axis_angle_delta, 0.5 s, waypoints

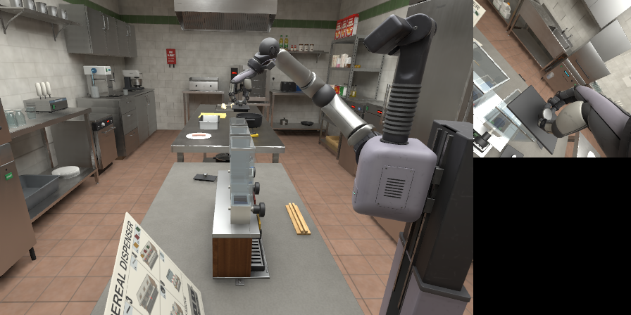R 533 -106 444, -1 -1 -100, 94 35 -1, 16, tips 13 23 104, 20 52 105, 5 51 105, -8 36 47. Base. Camera 232 799 563, 31 -89 -33, -94 -33 2

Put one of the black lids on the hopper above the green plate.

position: 0.2 1.8 -2.6; rotation: 0.32 -0.12 0.94 0.6; gripper: 0.2; thumb: 0.1 1.2 -0.3; index: -0.1 -0.6 -0.2; middle: 0.0 -0.7 -0.2; ring: 0.0 -0.1 0.1
base: 0.1 0.0 0.0
